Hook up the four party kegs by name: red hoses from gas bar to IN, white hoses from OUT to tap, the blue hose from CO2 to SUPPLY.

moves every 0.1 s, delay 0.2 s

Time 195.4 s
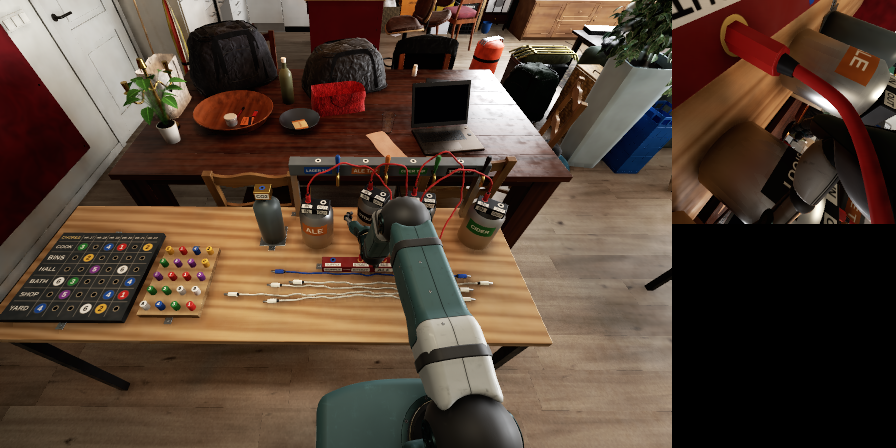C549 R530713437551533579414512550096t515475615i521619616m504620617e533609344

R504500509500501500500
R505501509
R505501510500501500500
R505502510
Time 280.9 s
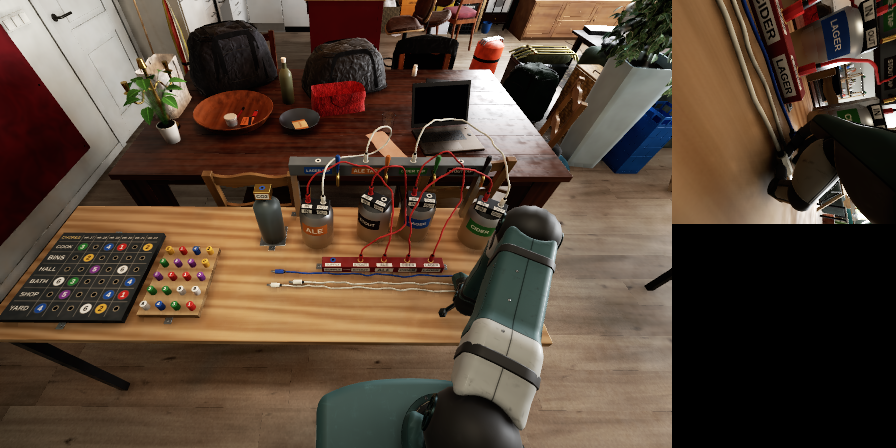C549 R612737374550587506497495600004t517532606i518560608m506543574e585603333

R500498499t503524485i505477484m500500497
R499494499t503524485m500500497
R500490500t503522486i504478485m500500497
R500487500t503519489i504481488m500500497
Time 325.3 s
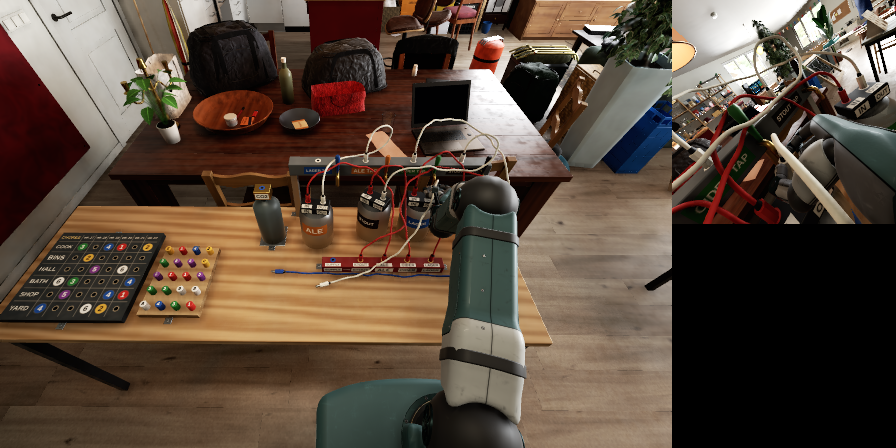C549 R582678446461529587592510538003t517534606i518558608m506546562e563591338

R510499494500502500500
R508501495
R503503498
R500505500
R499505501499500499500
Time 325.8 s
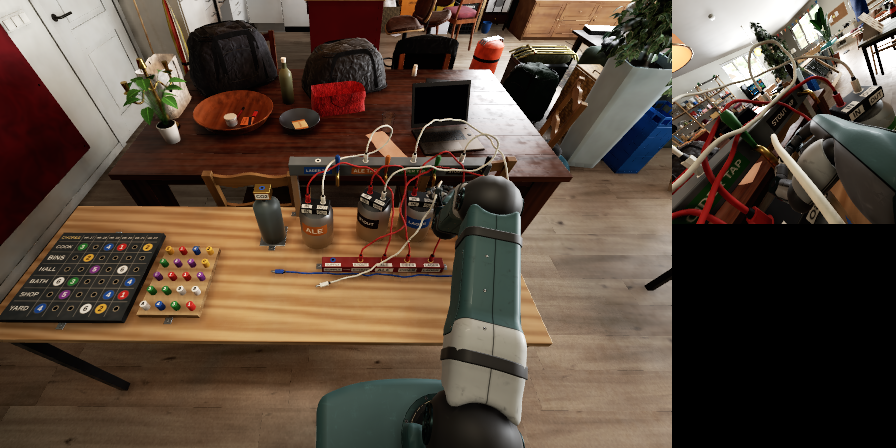C549 R585678444462529588593510536003t517534606i518558608m506546562e564591338

R498505501496498496500t501512494i503485490m500500501
R496504502493496492500t502515493i504483488
R495504503491495490500t501517491i504481486
R495504504491495489500t501519490i504480485
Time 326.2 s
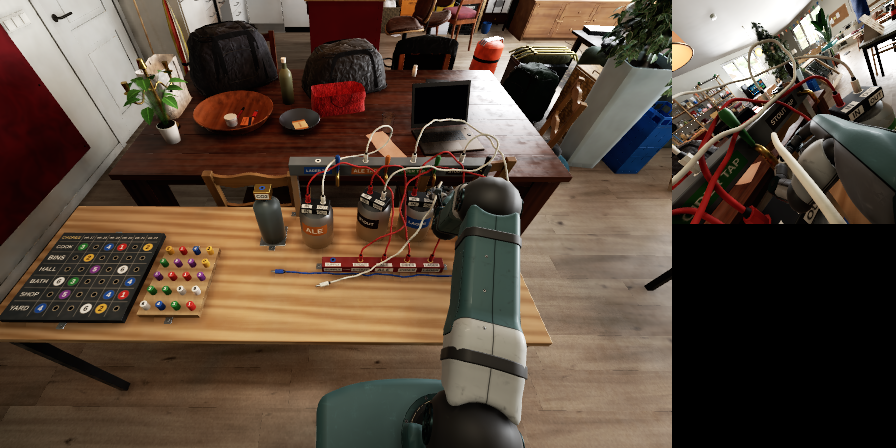C549 R585679445462533587592508537003t518534605i519558608m506546562e564590338

R495504503491494489500t502522488i505478483
R495505502491494490500t502522487i505477481
R496510501494496494500
R497515500
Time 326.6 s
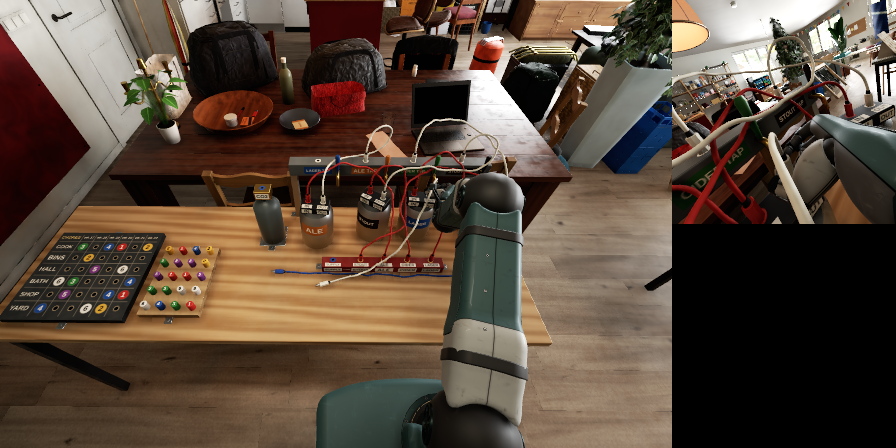C549 R583679446463550578589497545002t518534605i519558608m506546562e563588338

R499515499
R500514499498500500500t502522487i504477484
R500508500
hold
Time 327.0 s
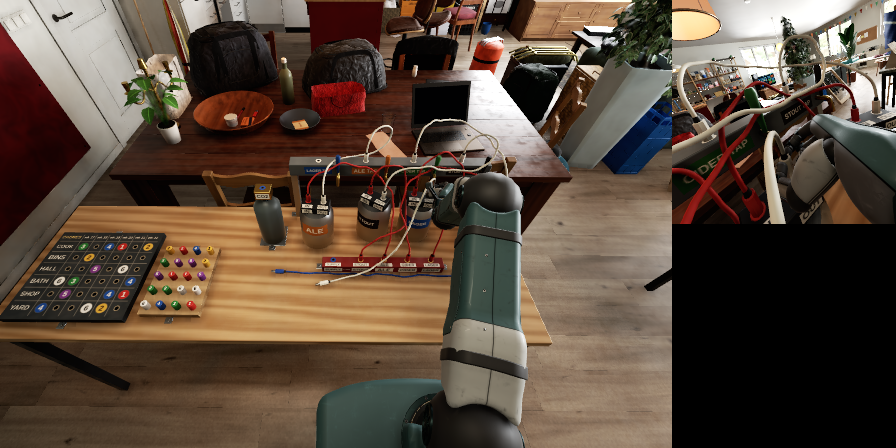C549 R582682446463553576589496546002t519535604i519558607m506546562e563589338

hold
hold
R501502500t500512494i502487493
R501500500t499500500i500499500
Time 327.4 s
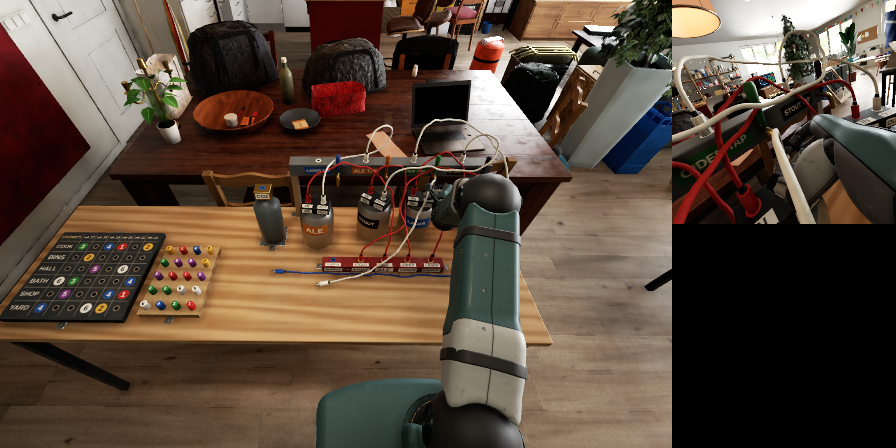C549 R582682446463553576588496546002t521535605i519558608m506546562e563589338

R502498500501501502500t499498500i500502500
R502497500504502504500t499496499i500504499
R502493500505503505500t499497498i500504499
R502489499505502504500
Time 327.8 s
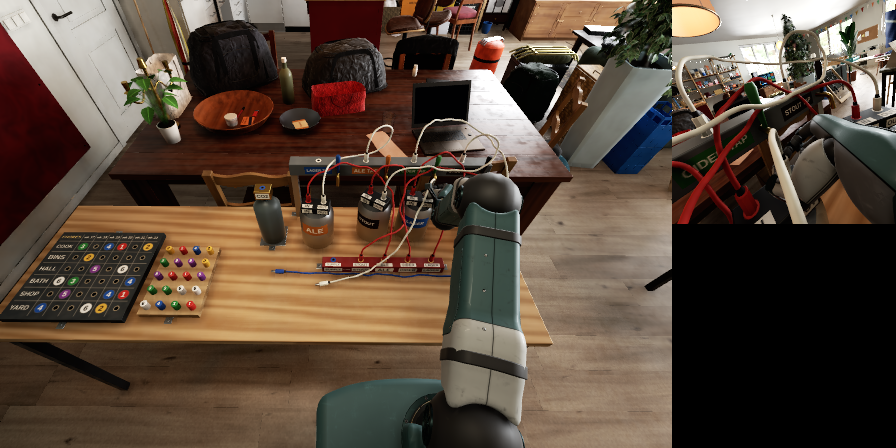C549 R582681446462552577589497546006t521531607i519559608m506546562e563589338

R502489499505502504500
R502493499504502504500t499502497
R501497500503501503500i500502500
R500499501
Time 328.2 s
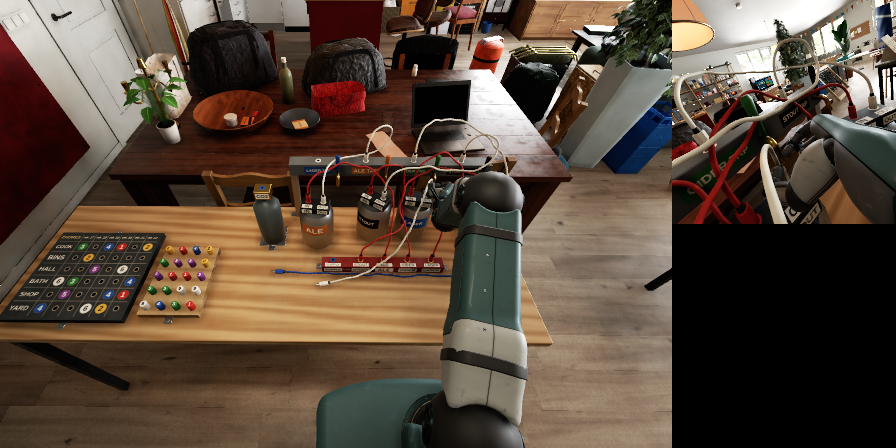C549 R582678446462544581590499543011t520528606i519563608m506546562e563588338

Rt500501499i500501500
Rt500501500
R499500500
R500500500
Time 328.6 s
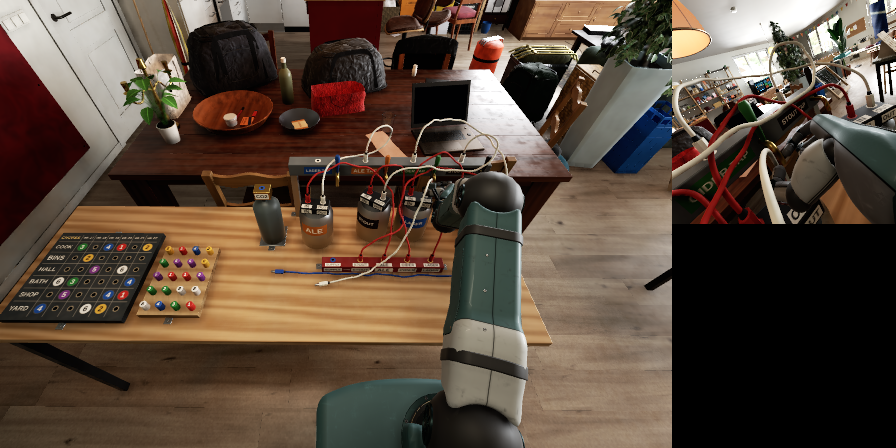C549 R582677446462542583591500542011t520529604i519564608m506546562e563588338

R497501501t498498502i500495500m500498512
R492502501500499500500
R490502501i500495500
R494501500500499500500i500495500
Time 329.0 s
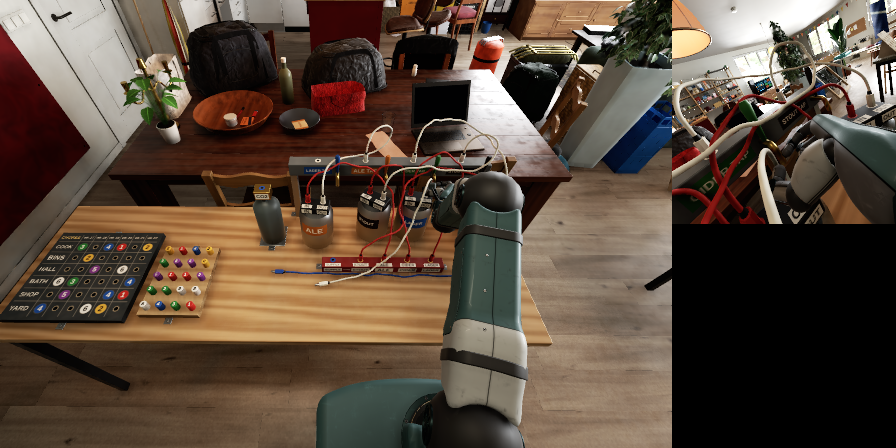C549 R581677446462542582591500542009t519529605i518562608m506544568e562588338

R498500500i500495500
Ri500495500
Ri501495500
Rt500503500i501498499
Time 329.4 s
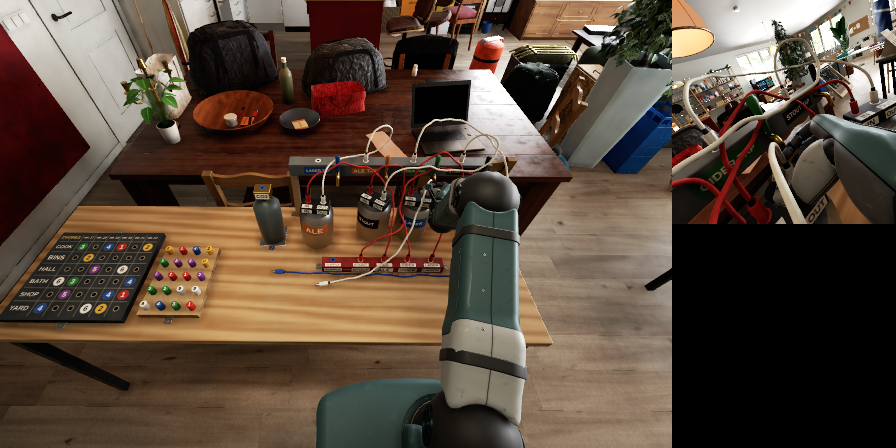C549 R579678446461542582590500543007t518528606i519556608m506543574e562588338

Rt501512496i502491494m500500498
R500501500t502521490i504484487m500500497
R500502500t503525485i505479483m500500497
R500503500t503523486m500500497
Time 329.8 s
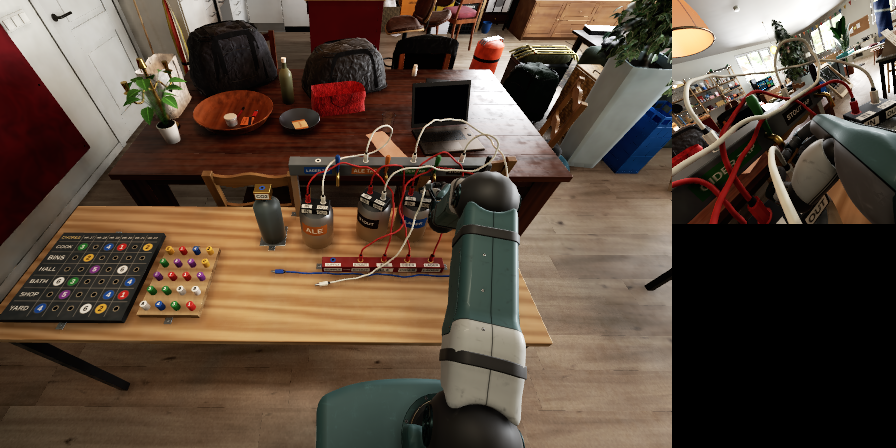C549 R579678446461542582590500543000t518533605i520551606m506544573e562588338

R499507499i505480485m500500497
R499511499i505479485m500500497
R498516500t502522487m500500497
R497523501t502522486m500500497
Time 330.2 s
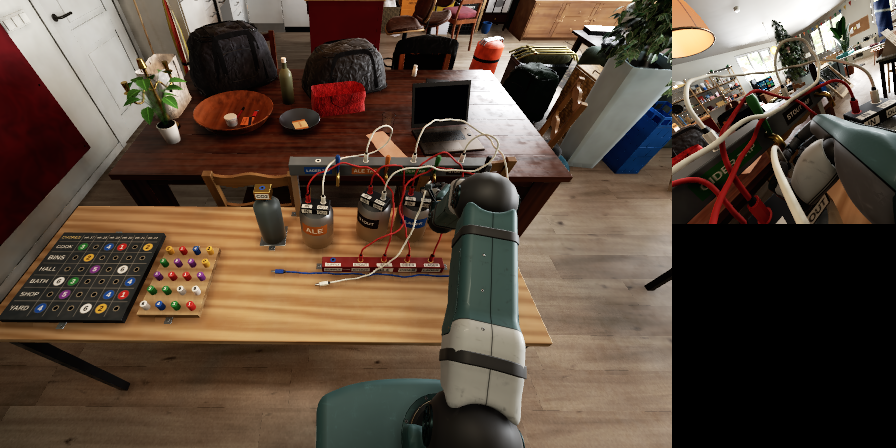C549 R579678446461541582590499543000t519536604i520551605m507544569e562589339

R497525500m500500497
R498523498m500500497
R499516496m500500497
R501510497m500501498
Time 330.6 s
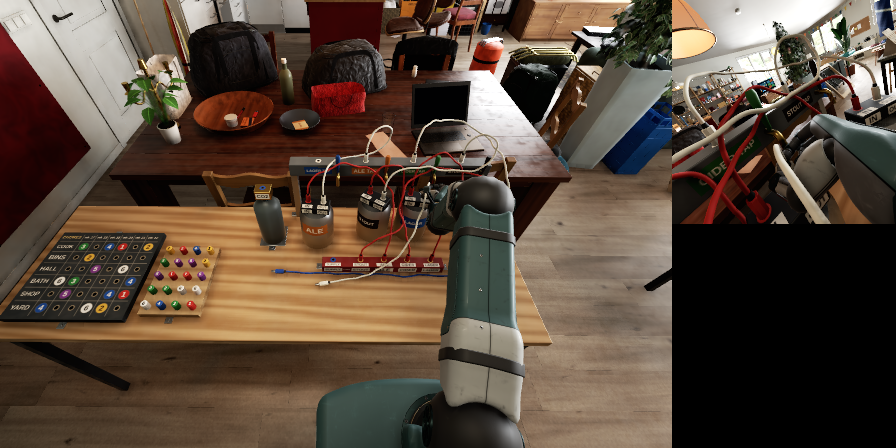C549 R579680448460541582590498544000t519536604i520551605m507544565e562592340

R501507497i505478484
R501507497t502523485m500501499
Ri505477483
hold
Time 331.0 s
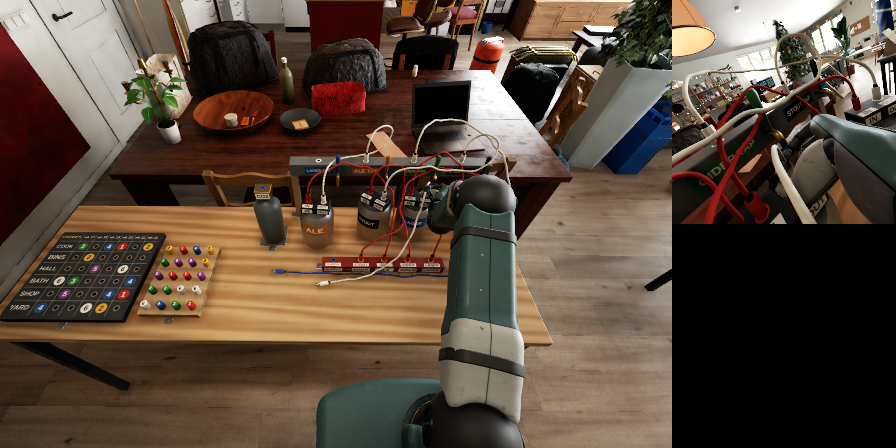C549 R579679447461542582590499544000t519536605i519551606m507545563e562590339

R500508498i506477482
R500506498i505478483
R500501499t501516491i503487490m500499503
R501497500t500502498i500503498m500499507
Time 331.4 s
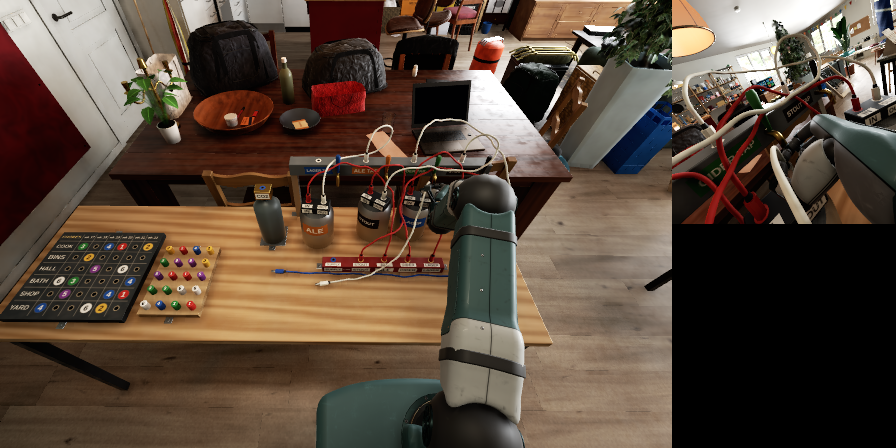C549 R579679447461541582590499544000t518536605i519551607m507545563e562590339

R501497500t499494501i498513501
Rt499493502i498514501
Rt499493502i498514502m500500502
Rt500497500i499505500m500500502
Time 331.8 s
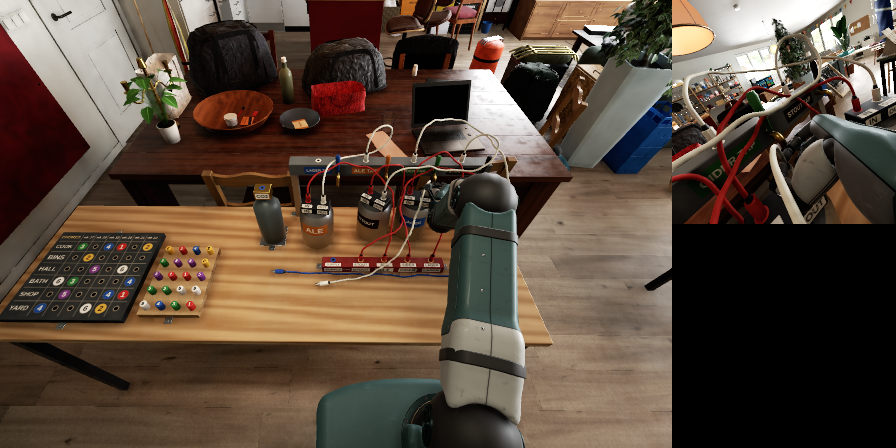C549 R579678447461542582590500543006t518531607i518561607m507544569e562589338

Rt500500499i500501500m499500505
R498500501i500499501
Rt500500499i500501500
R501499497t500498500i500502501m500500501
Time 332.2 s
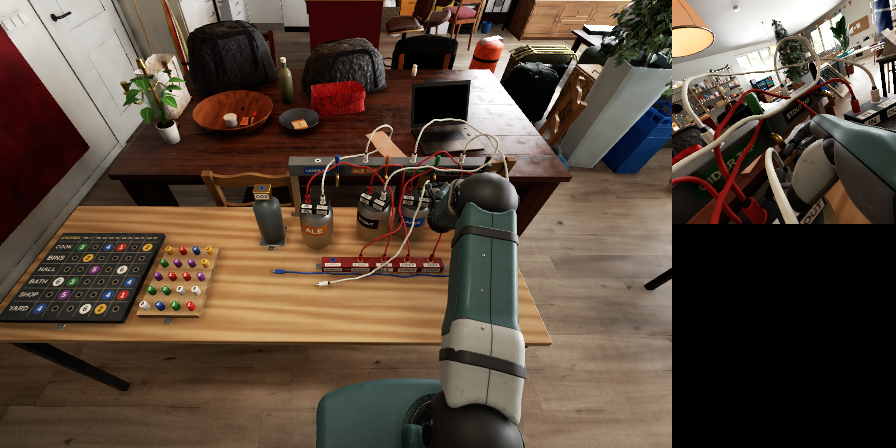C549 R579678447461542582590500544011t517528607i517566607m506544573e562589338

R505497491500501500500i500503500
R508494478499501498500t500498500
R508492463497501496500i499500500
R502492452494499493500i500499500
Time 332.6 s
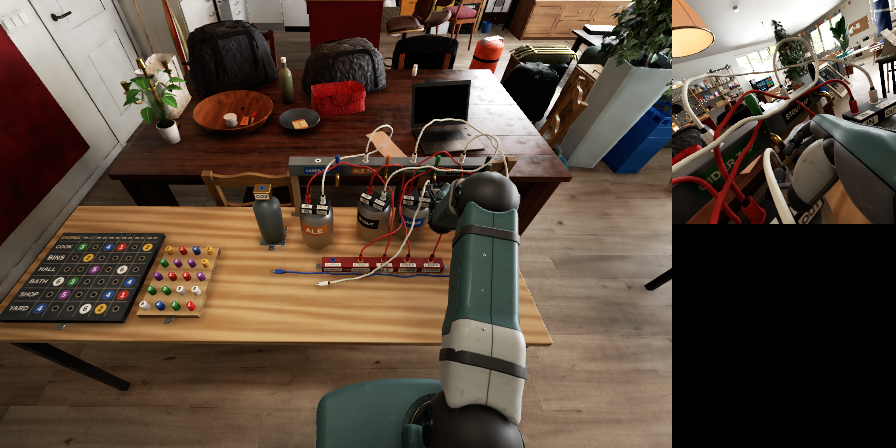C549 R581678444461542582590500543014t517527607i517568608m506544574e563586336

R493493447492497491500
R487494446491495489500
R485495445490495489500
R485495445490494489500
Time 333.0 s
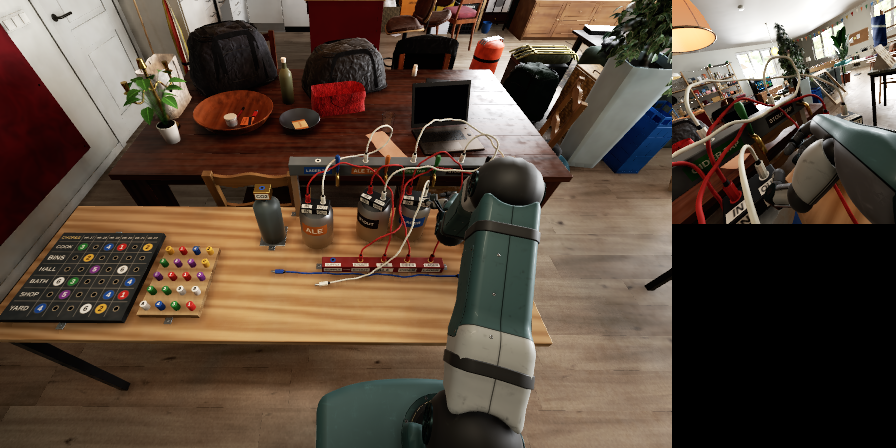C549 R580675421465555576589492546014t517526606i517568608m506544574e563571329

R485495446490494489500
R482498448490493489500
R477501451490491489500
R472505458490489489500
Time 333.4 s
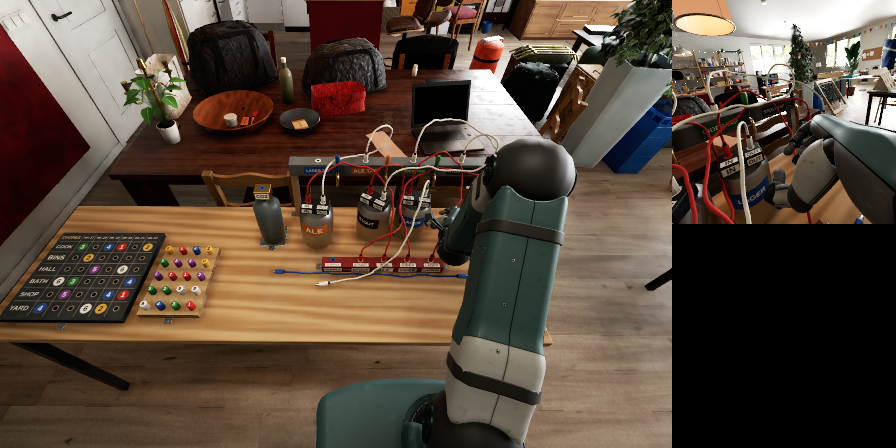C549 R575673401469568567584486553014t517526606i517568608m506544574e560559321

R468509467490487489500
R464514477490485489500
R462517486491484490500
R460519493492484491500
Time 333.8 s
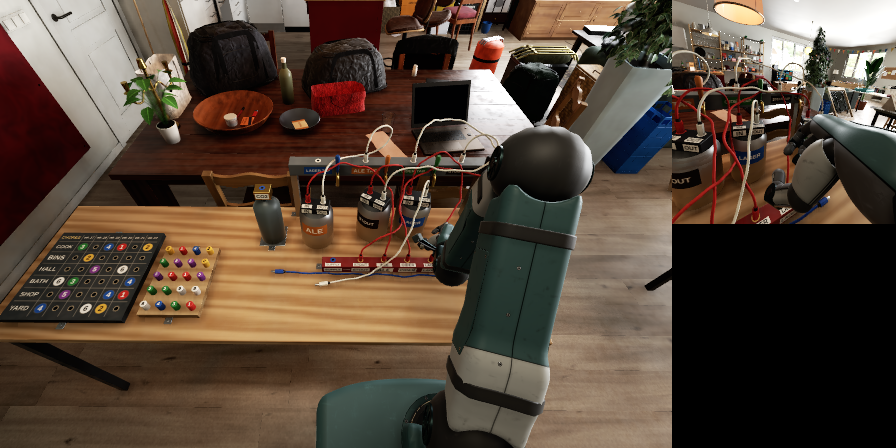C549 R562677383472582549569482570014t517526606i517568608m506544574e556555317

R459520498494483491500
R459521500494483492500
R459521501494483492500
R458522501495483492500
